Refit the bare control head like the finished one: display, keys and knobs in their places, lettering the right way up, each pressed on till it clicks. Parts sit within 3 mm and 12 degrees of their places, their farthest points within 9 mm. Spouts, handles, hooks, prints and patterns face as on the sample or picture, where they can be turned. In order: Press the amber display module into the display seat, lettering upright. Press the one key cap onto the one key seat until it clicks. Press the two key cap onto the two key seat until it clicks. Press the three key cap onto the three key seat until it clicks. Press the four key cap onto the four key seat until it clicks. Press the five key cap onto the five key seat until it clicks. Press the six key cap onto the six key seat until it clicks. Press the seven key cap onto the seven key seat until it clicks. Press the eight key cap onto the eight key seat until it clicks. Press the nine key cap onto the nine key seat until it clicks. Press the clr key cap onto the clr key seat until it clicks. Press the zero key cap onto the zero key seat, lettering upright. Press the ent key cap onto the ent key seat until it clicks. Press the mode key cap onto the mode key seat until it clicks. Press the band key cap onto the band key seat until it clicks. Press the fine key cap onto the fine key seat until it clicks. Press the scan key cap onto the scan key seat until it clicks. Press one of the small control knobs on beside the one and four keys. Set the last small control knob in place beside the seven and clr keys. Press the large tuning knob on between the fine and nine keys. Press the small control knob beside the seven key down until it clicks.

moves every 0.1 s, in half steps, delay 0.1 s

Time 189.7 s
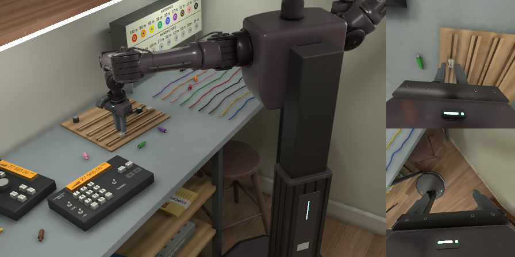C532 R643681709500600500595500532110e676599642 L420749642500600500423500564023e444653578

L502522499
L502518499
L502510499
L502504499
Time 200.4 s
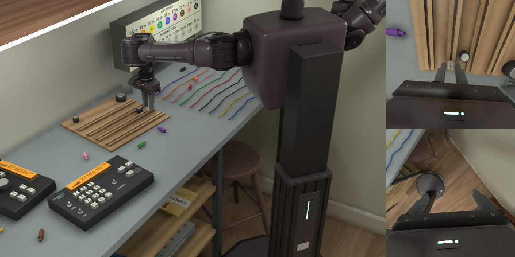C532 R643681709500600500595500532110e677600641 L443753691500600500424500564023e445660622

L501504497
hold
hold
L502498499500500500477
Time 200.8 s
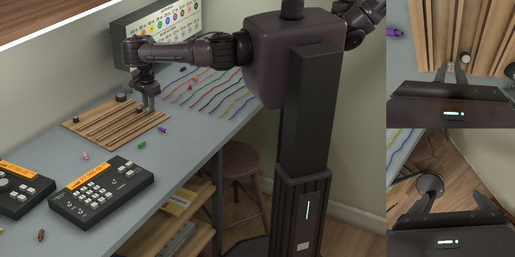C532 R643681709500600500595500532110e677600641 L443755691500600500424500564023e445660622

hold
hold
L499498498
hold
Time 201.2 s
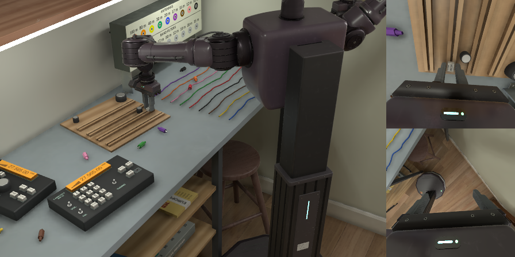C532 R643681709500600500595500532110e677600641 L443755691500600500424500565016e445660623

hold
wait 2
L501494497
L501486497
L501468497
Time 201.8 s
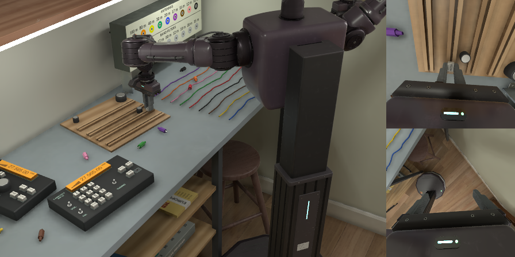C532 R643681709500600500595500532110e677600641 L443754691500600500424500564015e445660622

L502454493
L501446480503500501500
L502446465504500500500e487468456
L503460441506500500500e486472430
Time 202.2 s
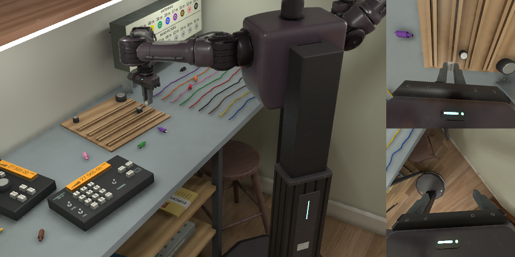C532 R643682709500600500595500532110e677600641 L443744689499600501424499564015e444657618

L501474418508500499500
L499484397508498499500
L501490384508498499500
L502492377508500499500
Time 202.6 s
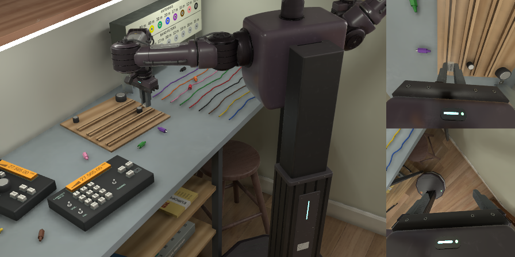C532 R643681709500600500595500532110e677599641 L443739669500600507423495564015e441653597

L503492375506500500500
L502494375
L502496375e557492382
L503500373500500500500e572494391
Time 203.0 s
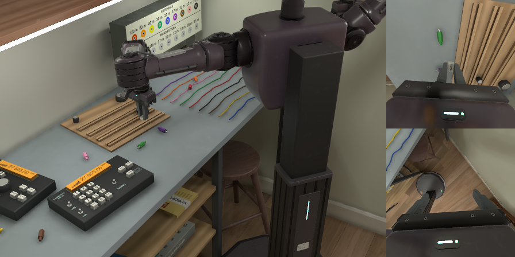C532 R643681709500600500595500532110e676599642 L443737642499599511423492563015e449651566

L503502373e581484403
L502502371497500499500e585472414
L502504371494500500500e585470427
L503506373492498501500e580474446
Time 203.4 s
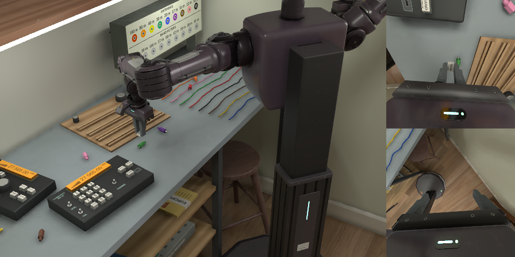C532 R643681709500600500595500532110e676599642 L443738617500599511423493563015e467647543

L502508377491498499500e575474456
L502508388491500499500e563476469
L501508403491500499500e550480479
L500506427491500499500e530486489
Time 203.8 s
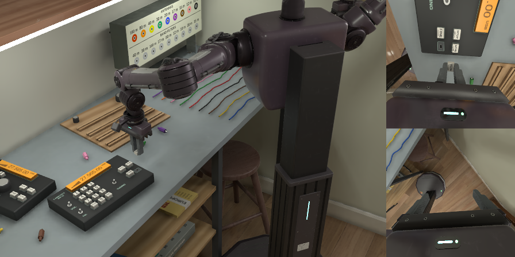C532 R643681709500600500595500532110e676599642 L443740588500600504423497563015e483642533

L501506452494500500500
L501508474496498501500
L500512489
L501510497498500501500
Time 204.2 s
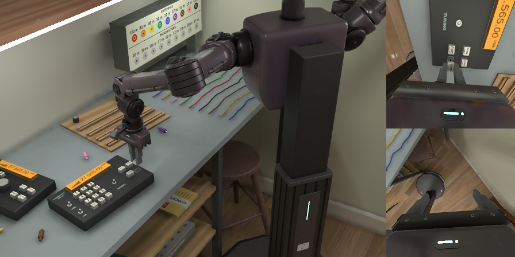C532 R643681709500600500595500532110e676599642 L443742578500600500422500563015e489640531

L500508500
hold
hold
hold
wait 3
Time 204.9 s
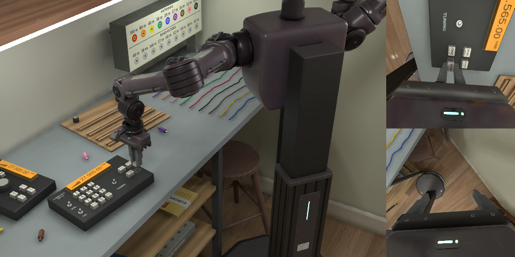C532 R643681709500600500595500532110e676599642 L443743578499600499422500563015e488640531

hold
L502500499
L501506497
L501512497
L502514499
L500514500
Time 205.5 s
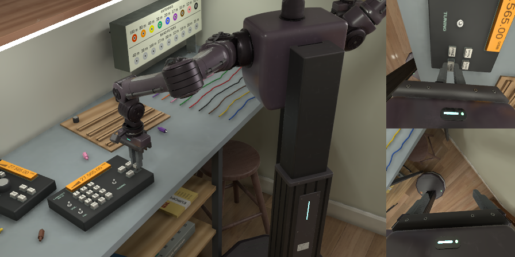C532 R643681709500600500595500532110e676599642 L443745578500600499422500563015e487640531

L499514498
L501512497e491494505
L502514499e485488510
L502516499e488490507
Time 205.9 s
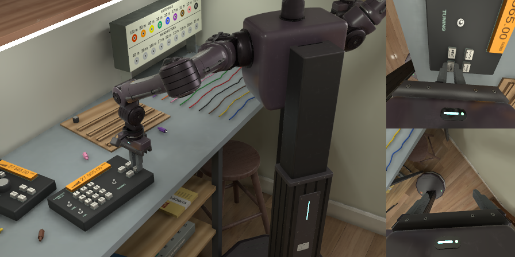C532 R643681709500600500595500532110e676599642 L443748578499600499422500563015e485640532

L502518499e488498507
L502520499
L502520499501500497500
hold
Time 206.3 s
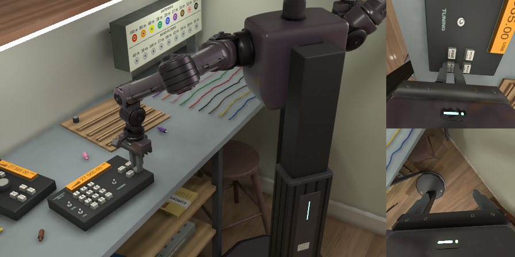C532 R644682709500600500595500532110e676599642 L443749578498600499422499563016e484639533

hold
L501516497
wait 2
L501510497
L502506499
